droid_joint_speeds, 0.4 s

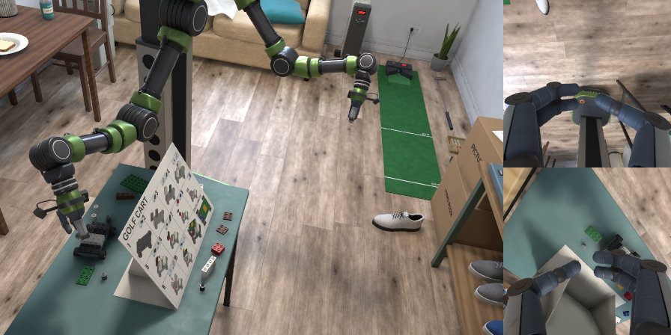R joints 94 39 74 38 -92 120, 108 -860 204, 2 -5 -100, -90 44 -4, 15, tips 0 -17 130, 12 16 130, -12 16 131. L joints 1 33 77 41 -104 105, 658 153 160, 0 0 -100, 5 -100 0, 20, tips 0 19 129, 12 -18 131, -12 -18 131. Torso joints 611. Base. Camera 747 -1443 1142, -22 73 -64, 92 37 10

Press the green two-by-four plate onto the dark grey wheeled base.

[-0.01, -0.07, -0.63, -0.03, 0.56, -0.28, 0.88, 0.000, 0.000, 0.000, 0.000, 0.000, 0.000, 0.000, 0.000, 0.000, 0.00, 0.00, 0.00, 0.00, 0.00, 0.00, 0.84, 0.000, 0.000, 0.000, 0.000, 0.000, 0.000, 0.000, 0.000, 0.000, 0.000, 0.000, 0.000, 0.000]
